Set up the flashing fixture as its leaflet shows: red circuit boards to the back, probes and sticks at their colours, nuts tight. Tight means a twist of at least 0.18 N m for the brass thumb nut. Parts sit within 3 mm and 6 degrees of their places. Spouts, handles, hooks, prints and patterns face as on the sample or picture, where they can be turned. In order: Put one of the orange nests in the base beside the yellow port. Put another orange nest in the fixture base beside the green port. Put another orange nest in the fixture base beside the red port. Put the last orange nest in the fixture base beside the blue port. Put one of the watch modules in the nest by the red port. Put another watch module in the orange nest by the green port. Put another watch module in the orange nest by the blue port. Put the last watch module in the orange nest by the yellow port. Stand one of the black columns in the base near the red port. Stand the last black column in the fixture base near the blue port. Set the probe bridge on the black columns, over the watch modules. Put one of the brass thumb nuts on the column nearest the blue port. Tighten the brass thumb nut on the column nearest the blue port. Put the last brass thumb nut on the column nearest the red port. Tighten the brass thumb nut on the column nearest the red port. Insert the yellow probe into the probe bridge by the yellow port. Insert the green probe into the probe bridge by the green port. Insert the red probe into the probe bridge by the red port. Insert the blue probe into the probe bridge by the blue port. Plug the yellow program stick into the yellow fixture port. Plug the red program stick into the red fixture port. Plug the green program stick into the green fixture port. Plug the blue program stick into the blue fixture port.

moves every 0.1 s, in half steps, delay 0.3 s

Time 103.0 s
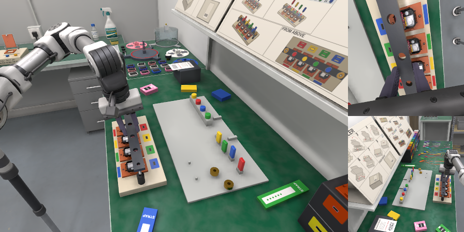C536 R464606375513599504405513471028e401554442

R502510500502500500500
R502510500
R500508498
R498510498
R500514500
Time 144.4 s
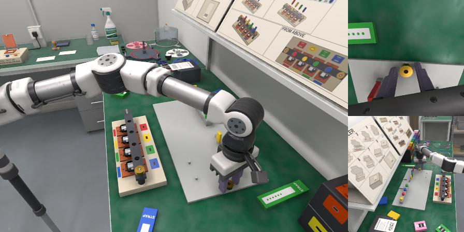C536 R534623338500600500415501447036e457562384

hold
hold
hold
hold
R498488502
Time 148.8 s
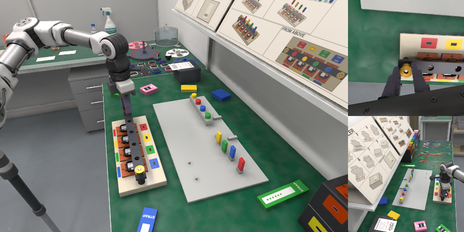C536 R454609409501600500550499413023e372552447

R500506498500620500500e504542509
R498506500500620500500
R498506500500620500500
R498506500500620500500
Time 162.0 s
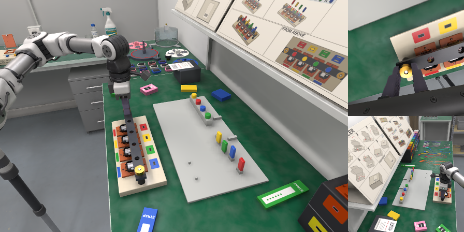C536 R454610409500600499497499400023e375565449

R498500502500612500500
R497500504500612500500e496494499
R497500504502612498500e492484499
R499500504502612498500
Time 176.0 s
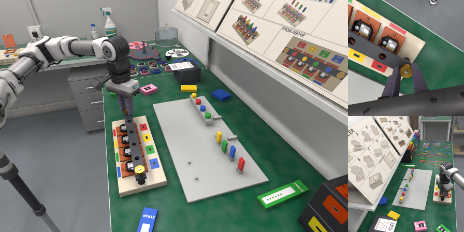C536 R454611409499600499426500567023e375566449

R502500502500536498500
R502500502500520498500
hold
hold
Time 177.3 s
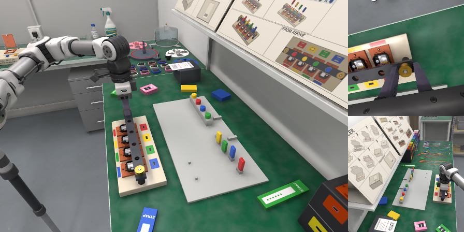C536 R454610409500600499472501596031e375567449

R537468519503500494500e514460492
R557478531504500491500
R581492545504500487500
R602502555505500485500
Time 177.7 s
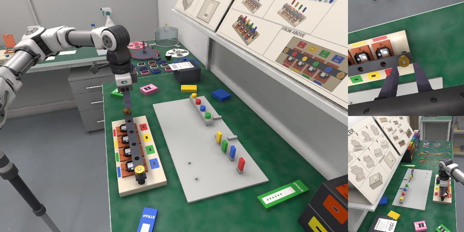C536 R458602411502600500472500596031e376558448

R611510561505500483500
R613514561506498481500
R612516563506498481500
R613516561506500481500
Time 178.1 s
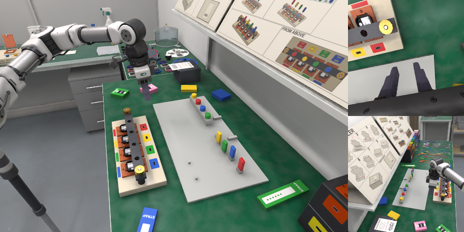C536 R478602422512599503472500596031e387559447

R606520556507500483500
R593518550507500485500
R568516537504500489500
R546514525504500491500
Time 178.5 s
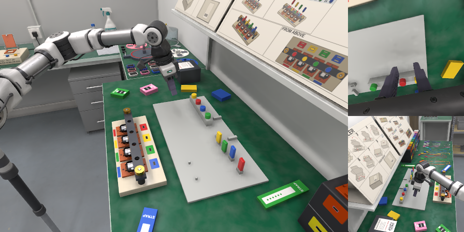C536 R502605436525597507471501596031e400563444

R524508515
hold
hold
R500502500
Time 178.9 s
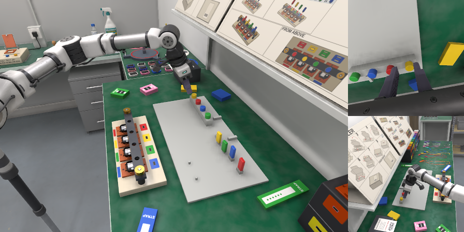C536 R513608441531595509471500596031e406565442

hold
hold
R509504506500500498500
R521510510501500496500
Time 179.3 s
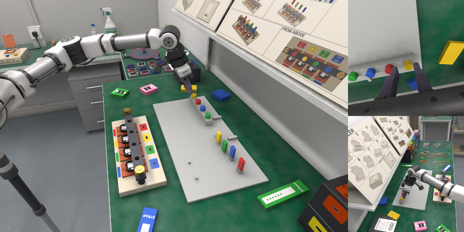C536 R513608442531595509471500596031e406565442

R523522510
R521532508500500498500
R515534505
R509528504
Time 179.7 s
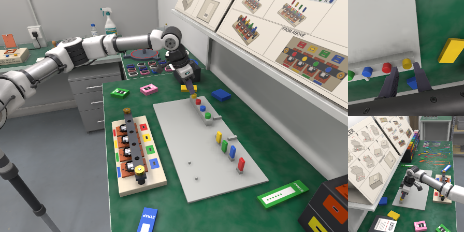C536 R516611443532594509471500596031e408567441

R506516501
hold
hold
R498500500500500500485
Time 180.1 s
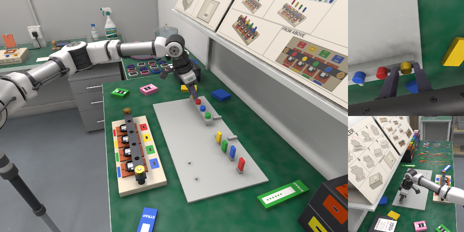C536 R519617444533594510471500596031e410570441

hold
R500500500
hold
hold
hold
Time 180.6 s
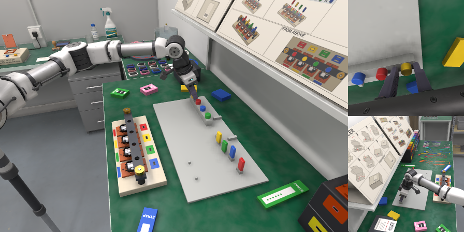C536 R519617444533594510471500596027e410570441

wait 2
R500488500
R500476500
R500468500
R498468500
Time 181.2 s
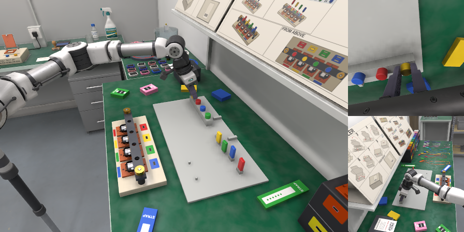C536 R519617444533594510471500596020e410570441

R493466493
R483464483
R466466463500498500500
R449470444
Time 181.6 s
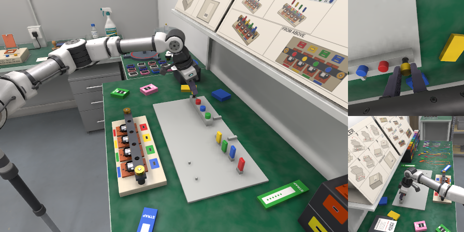C536 R518610444533594510471500596020e410566440

R434474427
R424478417e446486517
R419482412498500502500e451488513
R419484410e455486510
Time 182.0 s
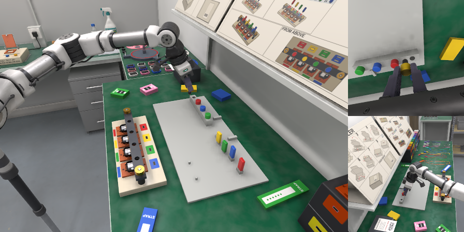C536 R510603434533594510470500595020e402561443

R417486410498498502500e462486507
R417486410e467482504
R417488410
R419492410
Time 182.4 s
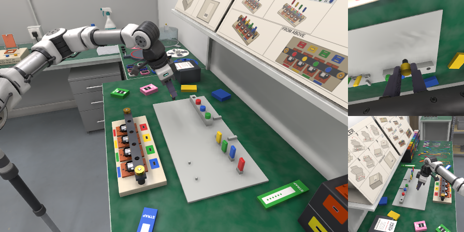C536 R493599415533594510470500595020e392558446

R421496412
R426500417498498502500
R439512434
R456522451
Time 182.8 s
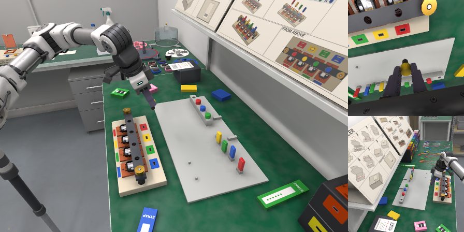C536 R475596396533594511469500595020e386554446

R475528469
R488530486
R495520495
hold
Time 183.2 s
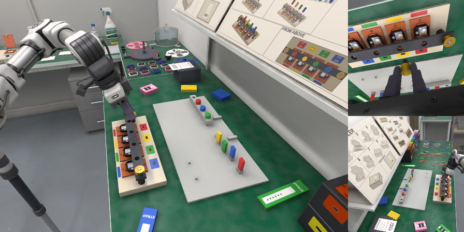C536 R463600383533594511468500595020e387552445

hold
hold
R500510500
R500518500502500498500
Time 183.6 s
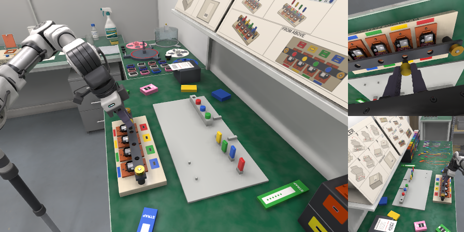C536 R462603382532594510468501595020e387553446

R502516500
R502512500
R500512502
R500514502
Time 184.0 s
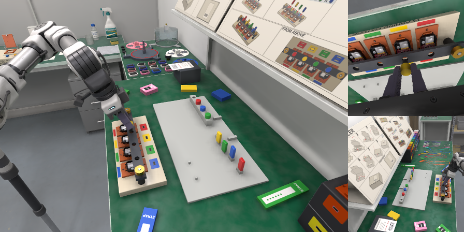C536 R462606382533594511468500595020e387554446

R500518500
R500520498
R500516500
R500508500
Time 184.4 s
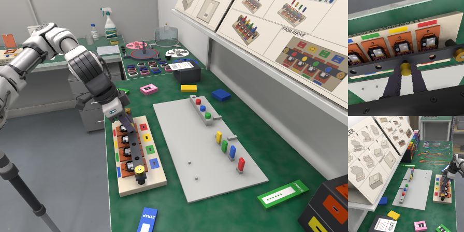C536 R462609382533594511468500595020e387556446

hold
hold
R500502500500500502510
R500502500500500502506
R500502500500500500500
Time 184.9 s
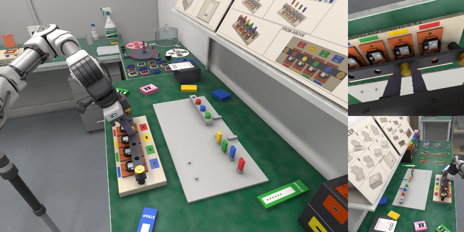C536 R462611382533594511468500595020e388556446

hold
hold
hold
R498494500
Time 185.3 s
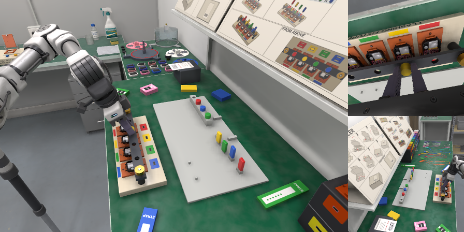C536 R462611382533594511468500595029e388556446

R494482499
R492472497
R494468497
R504470503
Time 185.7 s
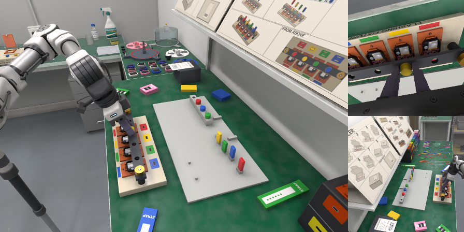C536 R462609382533594511468500595026e387556446

R519474510
R542480516500500500505
R565488524500502500500
R584498532
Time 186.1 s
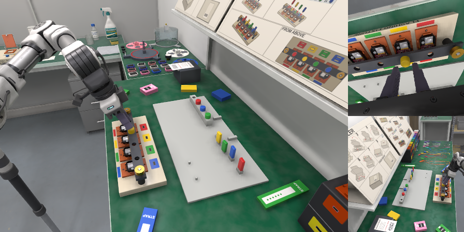C536 R463603383533594511468500595026e387553445

R601504539
R608510542
R610512545
R610514543500502498500e560522483
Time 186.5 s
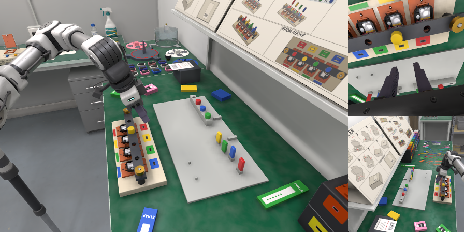C536 R480602389532594510469500595031e395554444

R610514543e565524477
R605516539e564522475
R593516535
R574516528500502498500
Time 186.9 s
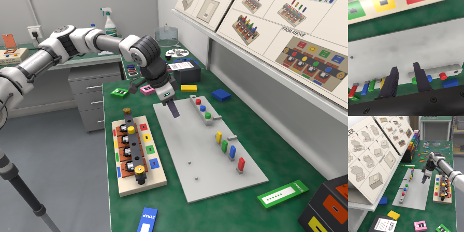C536 R504605399532594510470500595031e409558439

R553512520
R532508514
hold
hold
